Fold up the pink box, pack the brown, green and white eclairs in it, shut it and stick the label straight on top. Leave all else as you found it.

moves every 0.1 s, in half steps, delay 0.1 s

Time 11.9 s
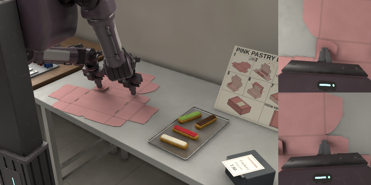C529 R488712621515594531589501454000e476630520 L443713644517594530587500451000e379631562

R582496439500504500500
R577500444500504500500
R558512459
R533524476
R511524490
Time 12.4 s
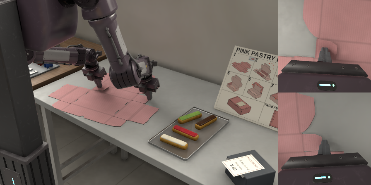C529 R507713607516594530587501451000e483630507 L443713644517594531587500451000e379631562

R499516498
R487506506
R480504509
R478502510500500500500
R482500509
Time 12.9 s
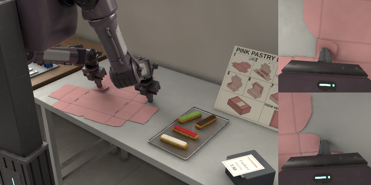C529 R507715607517594530587500451000e483630508 L443713644516594531587501451000e379631562

R487498506
hold
hold
R493486503
R491472504
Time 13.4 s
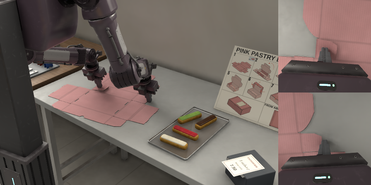C529 R506714607517594529587499451000e482630508 L443713644516594531587501451000e379631562

R484460508
R477454513
R463454520
R451458527
R433474536
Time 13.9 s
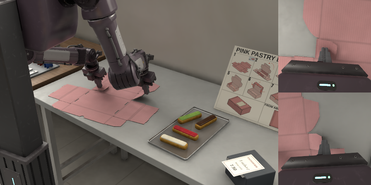C529 R501702610518594529587499450000e481631507 L443713644516594531587501451000e379631562

R421494544
R425520542
R437530536
R453544522
R467550515
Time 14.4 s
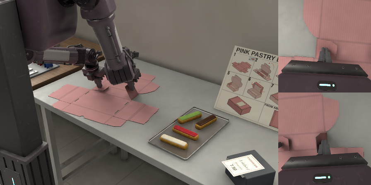C529 R483708620517594530587500451000e477630517 L443713644517594530587500451000e379631562

R482546509
R495530503 L497510493
R503494496 L494490496
R510466493 L488466499
R532442483 L467440515
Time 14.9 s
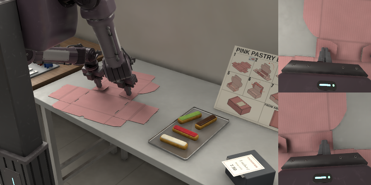C529 R482711621517594530587500451000e476630518 L442711644516594530587500451000e378632561

R546436465 L446436521
R540458448e519504447 L433460507
R516482435e514502440 L430488487
R480498425e506502433 L417502470
R448506418e504500429 L406508456
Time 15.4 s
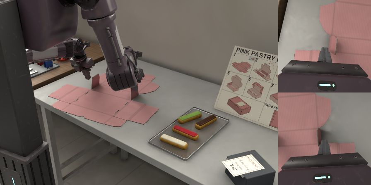C529 R488702607517594530587500451000e480631501 L424702644516594530587500451000e367633552

R428512417e509496434 L408514435
R420516420e512492446 L416518420
R419520423e515490457 L423522417e471480410
R420524425e518488467 L426522418
R422524424e518490476 L426522418
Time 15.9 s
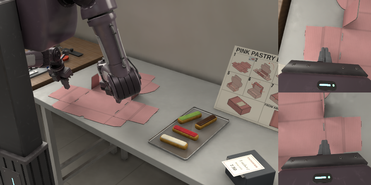C529 R468706587517594530587500451000e483630488 L402706626517594530587500451000e358631532

R427524429e515492484 L428524421
R446530446e504498494 L448530441
R468536471e494502501 L470536464
R486534489 L488530484
R496524497 L500518496
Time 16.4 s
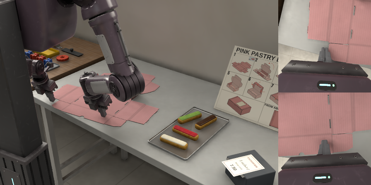C529 R454714573517594530587500451000e485628485 L388714610516594530587500451000e353624517

R500512500 L502506499
hold
hold
L511502499
L519502498
L521498497
